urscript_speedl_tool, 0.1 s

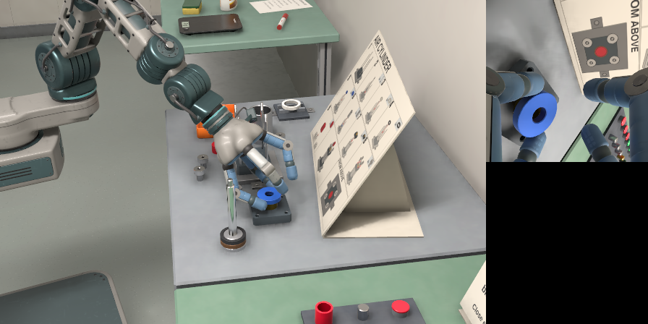R 41 696 1089, 64 70 -30, 15 -50 -85, 61, tips 0 -44 157, 35 0 155, 0 35 155, -46 0 158. Base. Camera 767, -2 51 86, 100 4 0

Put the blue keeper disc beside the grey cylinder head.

speedl(in_tool([0.000, 0.000, 0.000, 0.00, 0.00, 0.00]), a=5)
rq_move(151)
set_thumb([0.000, 0.000, 0.000])
set_index([0.000, 0.000, 0.000])
set_middle([0.000, 0.000, 0.000])
set_ring([0.000, 0.000, 0.000])
set_base([0.000, 0.000, 0.00])
